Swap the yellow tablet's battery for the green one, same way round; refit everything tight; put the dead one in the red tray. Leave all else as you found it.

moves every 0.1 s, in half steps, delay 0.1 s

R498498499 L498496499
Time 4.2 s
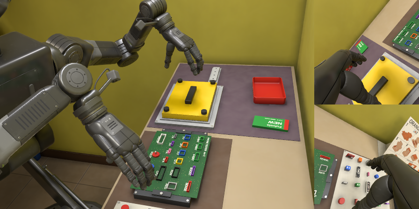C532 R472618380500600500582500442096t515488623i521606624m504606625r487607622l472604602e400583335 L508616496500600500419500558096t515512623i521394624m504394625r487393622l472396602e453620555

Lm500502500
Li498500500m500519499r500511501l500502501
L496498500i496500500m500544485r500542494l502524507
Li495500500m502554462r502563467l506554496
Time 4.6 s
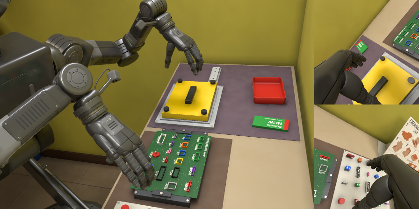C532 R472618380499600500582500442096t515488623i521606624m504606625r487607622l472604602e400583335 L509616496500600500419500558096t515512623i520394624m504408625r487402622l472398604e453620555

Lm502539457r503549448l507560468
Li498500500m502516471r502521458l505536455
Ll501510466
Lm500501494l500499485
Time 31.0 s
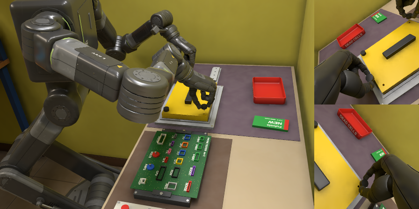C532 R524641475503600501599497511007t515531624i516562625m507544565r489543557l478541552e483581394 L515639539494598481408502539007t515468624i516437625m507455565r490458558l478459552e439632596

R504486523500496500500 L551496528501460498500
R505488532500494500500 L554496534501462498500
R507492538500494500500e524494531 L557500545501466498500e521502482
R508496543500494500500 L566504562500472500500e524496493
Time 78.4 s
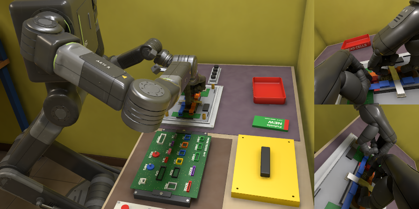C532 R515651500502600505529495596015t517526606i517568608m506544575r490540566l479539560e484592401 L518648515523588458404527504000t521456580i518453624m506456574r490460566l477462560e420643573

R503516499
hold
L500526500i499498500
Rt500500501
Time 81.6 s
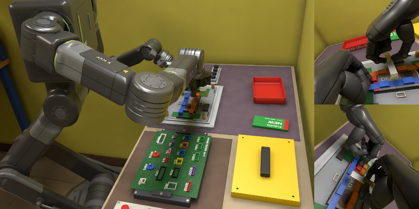C532 R522645500502600505529495596002t517534606i518557608m507545563r490542556l478541551e487588403 L518648515524587458404528503000t521456580i517451624m506456574r490460566l477462560e420643573

R599504502 Li499498501
R599510502 Li499498501
R589516504 Li499498501
R581522501 Li499498501
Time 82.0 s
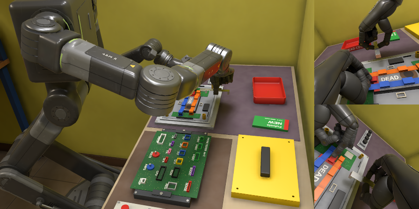C532 R542645500501600505529495596002t517534606i518557608m507545563r490543556l478542551e491588413 L518648515524587458404528503000t521456580i517452624m506456574r490460566l477462560e420643573

R561524502
R537524500 L497528501i499499501
R516516500e503502515 Li499498501
Re501496503 Li499498500
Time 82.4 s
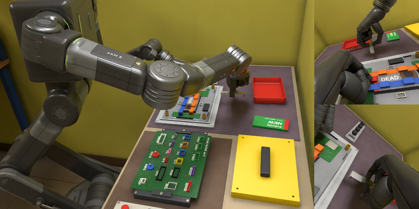C532 R555650501501600505529495596002t517534606i518557608m507545563r490543556l478542551e494591423 L518648515524587457404528503000t521456580i517453624m506456574r490460566l477462560e420643573

Li499497501
R500502500
Li499496501
Li499497500
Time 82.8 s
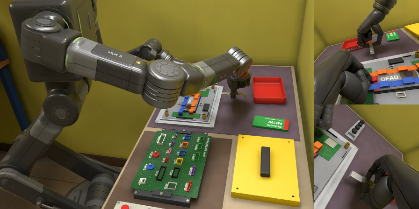C532 R555651501502600505529495596002t517534606i518557608m507545563r490543556l478542551e494591423 L518648515524587457404528504000t521456580i517453624m506456574r490460566l477462560e420643573

hold
R504500500
R505502498
hold
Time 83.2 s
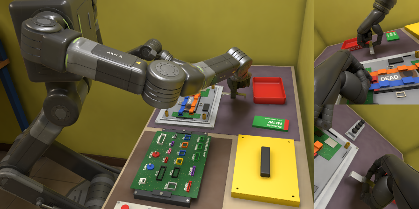C532 R555651501502600505529495596002t517534606i518557608m507545563r490543556l478542551e494591423 L518648515524587457404528504000t521456580i517453624m506456574r490460566l477462560e420643573

hold
hold
R500508504501500503500 L499512502
R499516506 L495498497
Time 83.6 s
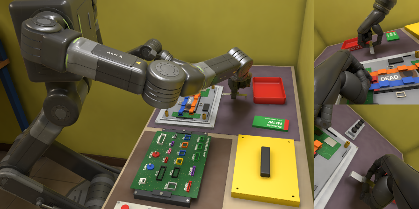C532 R555651501502600505529495596002t517534606i518557608m507545563r490543556l478542551e494591423 L518648515523587457404528504000t521456580i517453624m506456574r490460566l477462560e420643573

R498526504 L479488484i499496501
R499528502499502502500 L458480465i499496501e488502489
R498524499 L436482446i499498501e477502492
R497516501 L427494434i500499500e473500494
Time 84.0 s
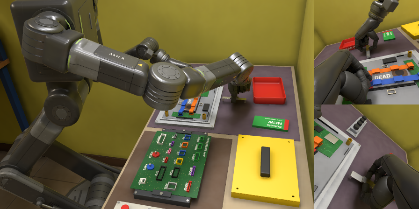C532 R555657502500600505530495595002t517534606i518557608m507545563r490543556l478542551e494594425 L513646511521588458403525504000t521456580i517452624m506456574r490460566l477462560e419643571

R498508499 L437514431e474498490
L459530441e489498496
L481536464i500502500e496498503
L494532485i500503499e496498507
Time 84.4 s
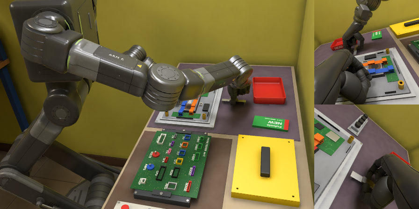C532 R555658501500600505530495595002t517534606i518557608m507545563r490543556l478542551e493595426 L502650498522588459403525504000t521456580i517452624m506456574r490460566l477462560e414643570

L499526497i500502500e494498506
L499522502i500499500
L497526501i500501500
L497530501i500500501
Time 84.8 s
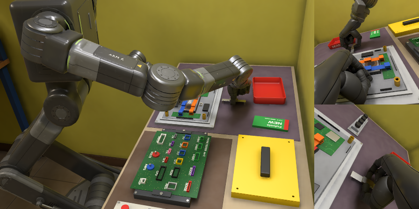C532 R555658501500600505530495595002t517534606i518557608m507545563r490543556l478542551e493595426 L502653497523588457404527504000t521456580i518454624m506456574r490460566l477462560e413643571

hold
Li499496501
Li499497501
hold
Li499496501
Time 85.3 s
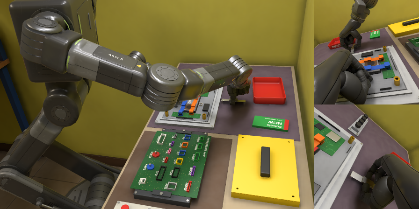C532 R555658501500600505530495595002t517534606i518557608m507545563r490543556l478542551e493595426 L502653497523587457404527503000t521456580i518455624m506456574r490460566l477462560e413643571

R503498499t501505498i501495497
R503496499t500500499i500499500
R503494499t500499500i500501500 Li499495502
Rt500498500i500501500
R502488501t500498500i500501499
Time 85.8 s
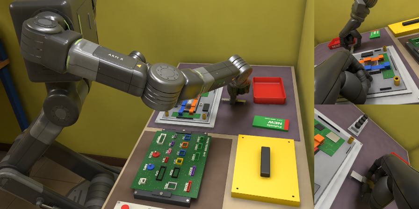C532 R555658501500600505530495595003t518533606i518559609m507545563r490543556l478542551e493595426 L502653497523587457404527504000t521456580i518455624m506456574r490460566l477462560e413643571

R500472500t500497500i500502499 Li499494502
R503458499t499493500i499508499m500499504r500498504l501498502 Li499493502
R502456496t499496500i499506500m500498507l500499503 Li498493502
R503466499t500499500m500499507r500498507l501498505 Li498493502
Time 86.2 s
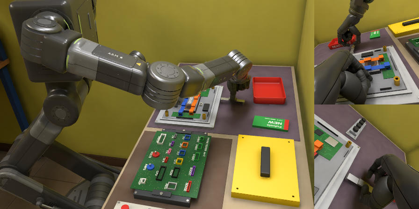C532 R555652502500600505530495595010t517529606i518563608m507544564r490543557l478542551e494592425 L501653497523587457404527503000t521456580i518454624m506456574r490460566l477462560e413643571

Rm500500506r500500504l500499504 Li498493502
R502498501m500501504r500500504 Li498492502
Rl500500502
Rm500500502r500500502
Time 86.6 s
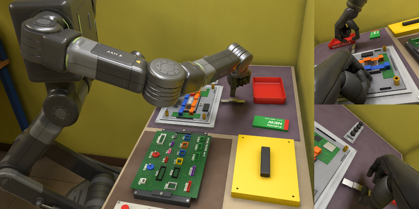C532 R555648502500600505530495595012t517528606i517566608m507543573r490541563l478540557e495590423 L501653497523587457404527504000t521456580i517454624m506456574r490460566l477462560e413643571

Rl501500502
Rt500498505i499504506
Rt501487514i498516515
Rt501473517i498530515r500499501l500499501
Rt499466511i499532508
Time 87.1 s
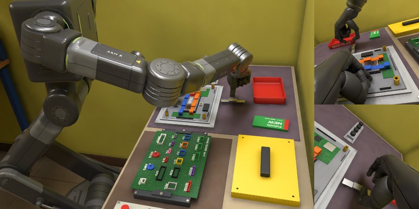C532 R555648502500600505530495595020t518524613i516573616m507543574r490541565l479540559e495590423 L501653497523587457404527504000t521456580i518454624m506456574r490460566l477462560e413643571

Rt498474503
Rt497487499i500508499
Rt498496499 Li498491502
hold
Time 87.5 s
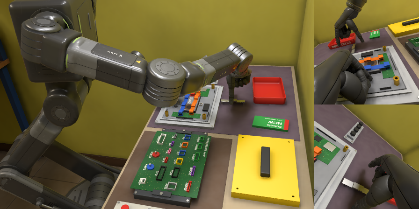C532 R555648502500600505530495595070t516489624i515605624m507543574r490540566l478539560e495590423 L501653497523587457404527504000t521456580i518454624m506456574r490460566l477462560e413643571

R501500498t500506501i501498501
R494500494502508501500t500512502i500492502
R485498490504520502500t500514501i500488501e492490464
R474498481505536503500i500488500 Li498490502
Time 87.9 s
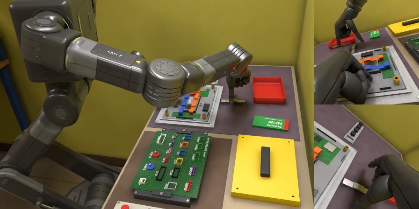C532 R554648501500600505531495595064t515493624i515602625m507543574r490540566l478539560e494590422 L501653497523587457404527504000t521456580i518454624m506456574r490460566l477462560e413643571

R461494476509546505500i500489500
R451496473510554508500i500488500
R448494474511556509500t500502498i500487500
R448494474511558509500t500508500i500488500 Li498490502
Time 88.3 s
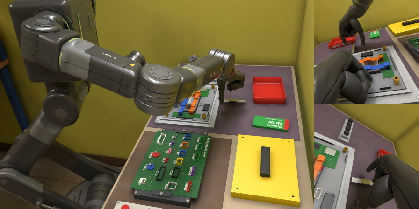C532 R546647497500599510558492581045t515504625i515585625m507543574r490540566l478539560e490587409 L501653497523587457404527504000t521456580i517454624m506456574r490460566l477462560e413643571

R451496473511558509500t500511500i500488500 Li498489502
R453494474511558506500t500511500i500488500
R453494474511558506500t500510500i500495500 Li498488503
R453492474510556508500t500510500i500495500
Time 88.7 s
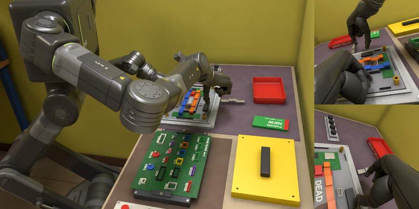C532 R535646492501598518585490551027t515514625i515569626m507543574r490540566l478539560e482593399 L501653497523587457404527504000t521456580i517454624m506456574r490460566l477462560e413643571

R453494474510556508500t500510500 Li497487503
R450494475510558508500t500501499i500496499e474532493 Li497486503
R450496475510558508500t500507498i501490497m500500498r500500498l501501498e479530497
R452496476510556508500t500504500i499500500m499500500r500500501l501500500 Li497485503
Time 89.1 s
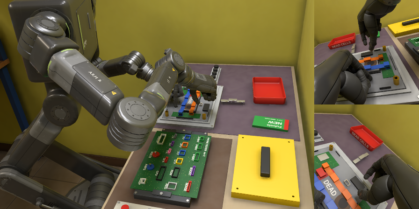C532 R525644487505597524599492513014t515525624i515565625m507543574r490540566l478539560e475601396 L501653497523587457404527504000t521456580i517453624m506456574r490460566l477462560e413643571

R455502478510552508500t500506499i500497499m499500500r500500499l501500500 Li497484503
R466514483506540506500t501511497i501491497m500500497r500501498l500500498
R479530488504526505500t500499500i500502500m500500501r500500501l500500501
R491536495501514503500t500503500i500499500m501500500r499500500l500501500
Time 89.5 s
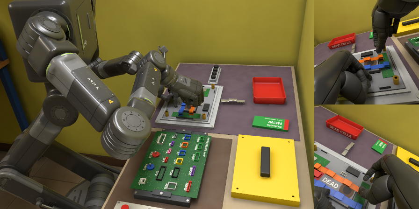C532 R516644482511595528597496477003t515532623i516558623m506543573r490540565l479539559e471607397 L501653497523587457404527504000t521456580i517452624m506456574r490460566l477462560e413643571

R499534497t499495502i498509503m500500502r500500502l500500501
R502526501i499506502
R504516500
R504508502
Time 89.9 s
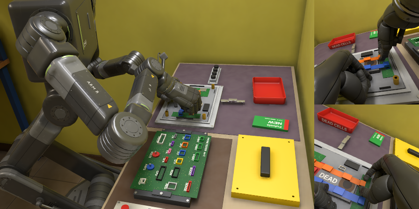C532 R514650481512595528596497471008t515530624i515563625m506543574r490540566l479539559e468611398 L501653497523587457404527504000t521456580i517452624m506456574r490460566l477462560e413643571

hold
hold
hold
Rt500505500i500495500
hold
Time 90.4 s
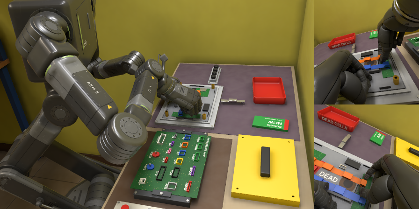C532 R514651481511595528596497471009t515529624i515564626m506543574r490541566l479539559e468611398 L501653497523587457404527504000t521456580i517452624m506456574r490460566l477462560e413643571

Ri500494500
Ri501494500
Rt500501500i500498499
Rt501514496i502486495m500500498r500500498l500500499
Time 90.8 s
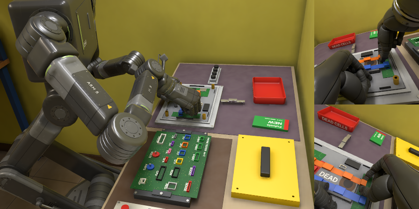C532 R514651481511595528596497471003t515533625i516559626m506543574r490541566l479539559e468611398 L501653497523587457404527504000t521456580i517452624m506456574r490460566l477462560e413643571

Rt503527489i505475488m500500497r500500497l500500497
Rt505534483i507468482m500500497r500500497l501500497
R503498499m500500497r500500497
R503496499t504533484i507468482m500500497r500500497l501501498
R503494499m500500497r500500497l501501498e506492497
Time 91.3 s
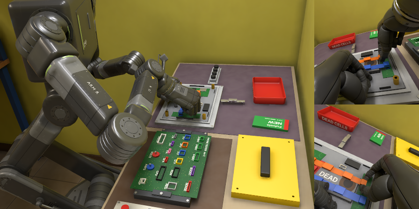C532 R514651481511595527596497471000t515535624i516557625m506544570r490540562l479539556e468611398 L501653497523587457404527504000t521456580i517452624m506456574r490460566l477462560e413643571

R503492499m500500497r500500497l500500498
R503490499m500500497r500500497l500500498
R503486499
R503488499t505533484m500500497r500501498l500501498
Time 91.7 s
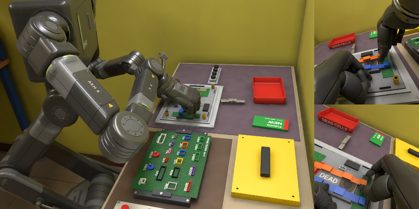C532 R514649481512595528596497471001t515535624i516557625m506544567r490540559l479540553e469610398 L501653497523587457404527504000t521456580i517452624m506456574r490460566l477462560e413643571

R504486500
R504482500
R506482497502500501500m500501498r499501499l500501499
R518480487504498500500
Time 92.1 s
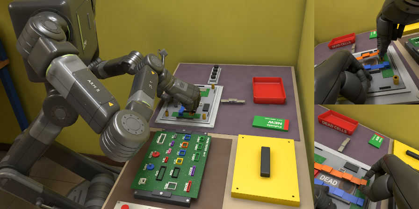C532 R514646481511595528596497471001t515535624i516557625m506544564r490541557l479541552e470609398 L501653497523587457404527504000t521456580i517452624m506456574r490460566l477462560e413643571

R539480471507498499500
R559482455507500499500r500501499
R574488445505500498500e488462459
R583496441505500498500e492464466
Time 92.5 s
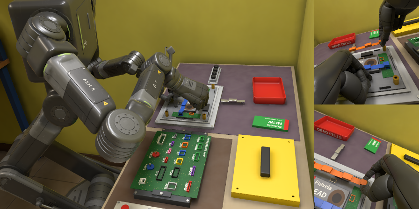C532 R522642475512594532596498472001t515535624i516557625m507545563r490542556l478542551e469605393 L501653497523587457404527504000t521456580i517452624m506456574r490460566l477462560e413643571

R586504443503500499500e494472474
R581514449e498482487
R573520454
R555524466
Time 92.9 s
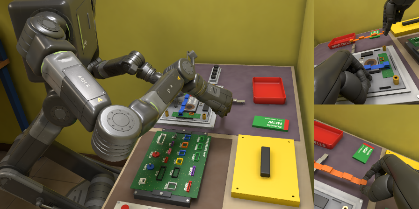C532 R539644464512594533596498472001t515535624i516557625m507545563r490543556l478542551e468599387 L501653497523587457404527504000t521456580i517452624m506456574r490460566l477462560e413643571

R531524481
R513518493
R505510498
hold
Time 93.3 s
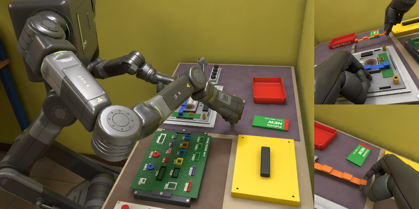C532 R544648460512594533596497472001t515535624i516557625m507545563r490543556l478542551e468599388 L501653497523587457404527504000t521456580i517452624m506456574r490460566l477462560e413642571

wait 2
R502510501499504502500
R502520501496508503500
R502532501496508503500
R503536499496504503500
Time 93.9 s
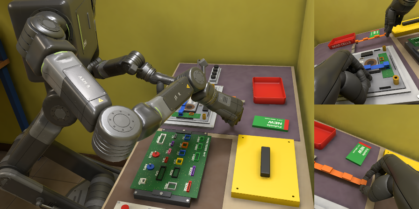C532 R544649460513594532595498470001t515535624i516557625m507545563r490543556l478542551e468600389 L501653497523587457404527504000t521456580i517452624m506456574r490460566l477462560e413642571

R503530499
R504520502
R503512499
R503506499
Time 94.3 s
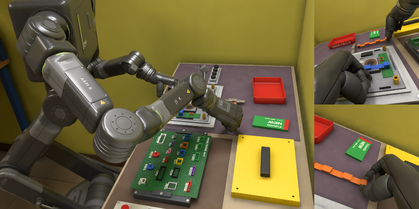C532 R544655460512594530595498468001t515535624i516557625m507545563r490543556l478542551e468603390 L501653497523587457404527504000t521456580i517452624m506456574r490460566l477462560e413642571

hold
hold
R502500501t503518493i503483493
R502496501t499500500i500499500
Rt500499500i500501500
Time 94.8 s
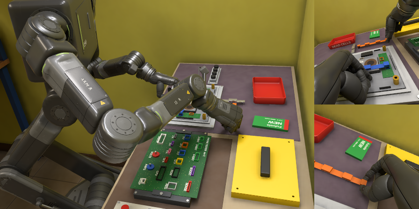C532 R544655460512594530595498468002t515534624i516558625m507545563r490543556l478542551e467603390 L501653497523587457404527504000t521456580i517452624m506456574r490460566l477462560e413642571

R505494498t500499500i500501500
R504484500t501499499i500501499
R501472503t501498500i500502500e507484492
R484460512t500496500i499505500m500499504r500500503l500500502
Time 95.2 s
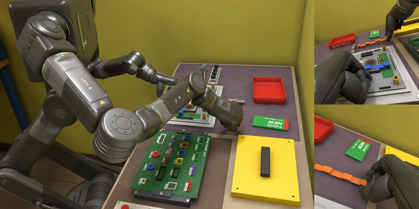C532 R544653460512595530595498468005t515532624i516560625m507545563r490543556l478542551e468603390 L501653497523587457404527504000t521456580i517452624m506456574r490460566l477462560e413642571

R462458523t500497500r500499504l500499503
R436468538497498501500t500498500m500499508r500497504l501498506
R418482549m500500505r500498505
R407490556497496501500m500501504r500499505l500500503e498518512
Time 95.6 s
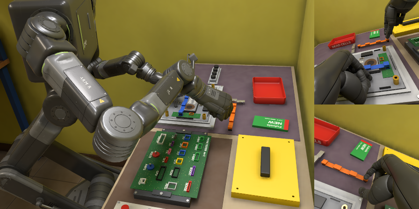C532 R534645465512595529595498468010t515529624i515565625m507543569r490540561l479540556e468601389 L501653497523587457404527504000t521456580i517452624m506456574r490460566l477462560e413643571

R405492557m500500502r500501503l500500502e504520518
R405492557499496502500m500500502r500500502l500500502
R411496554498498504500m499500502r500500502
R427508545
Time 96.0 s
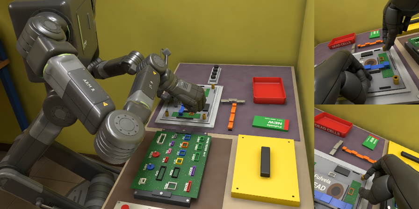C532 R514643477512595529595497470011t515528624i515565625m507544572r490540565l479540559e468606392 L501653497523587457404527504000t521456580i517452624m506456574r490460566l477462560e413643571

R450522532497498501500m500500502l500499501
R478532515m500500501
R494534506
R503528499e493502496
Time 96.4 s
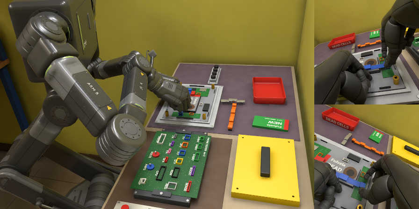C532 R505648482511596527596497471011t515528624i515565625m506544574r490540566l478539560e467612398 L501653497523587457404527504000t521456580i517452624m506456574r490460566l477462560e413643571

R503518499
R504508500
hold
hold
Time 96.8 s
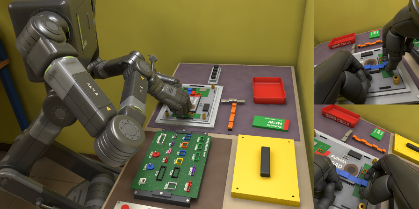C532 R505651482511596527596497471011t515528624i515565625m506544574r490540566l478539560e466613398 L501653497523587457404527504000t521456580i517452624m506456574r490460566l477462560e413643571

hold
Rt500504500i500495500
R503500499
Rt500504500i501494500
Rt500503500i501494500
Rt500503500i501494500
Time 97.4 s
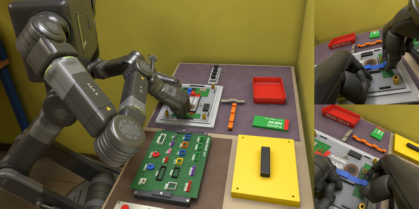C532 R505651482511596527596497471005t515532624i515560626m506544574r490540566l478539560e466613398 L501653497523587457404527504000t521456580i517452624m506456574r490460566l477462560e413643571

Rt501505499i501493498
Rt502518493i503481491m500500497r500500497l501501498
Rt504530487i506470484
Rt504532485i507468482m500500497r500500497l501500497
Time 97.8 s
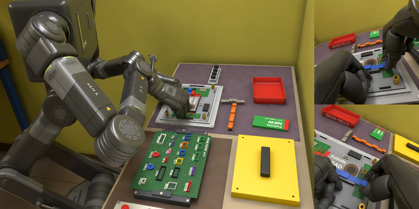C532 R505651482511596527596497471002t515534624i516557626m506544573r490540566l479539559e466613398 L501653497523587457404527504000t521456580i517452624m506456574r490460566l477462560e413643571

R503496499t504532485i507467482m500500497r500500497l501500497
R503494499m500500497r500500497
R503492499m500500497r500500497l500500498
R502490501m500500497r500500497l500500498
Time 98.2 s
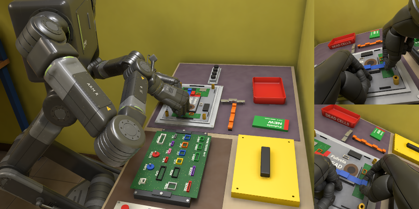C532 R505651482511596527596497471001t515534624i516557625m506544569r490540561l479540556e466612398 L501653497523587457404527504000t521456580i517452624m506456574r490460566l477462560e413643571

R502486501
R503488499m500500497r500501497l500501498
R504486500
R505482498502500501500m500500497l500501498
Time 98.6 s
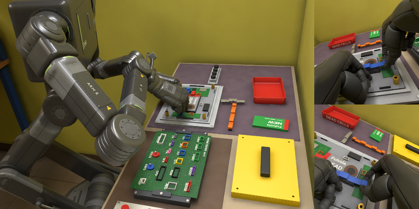C532 R505649482511596527596497471001t515534624i516557625m506544566r490540558l479540553e467612398 L501653497523587457404527504000t521456580i517452625m506456574r490460566l477462560e413643571

R507480495
R520480484504500500500m500501498r499501499l500501499
R541480468505500498500
R562482450505500498500e487458449
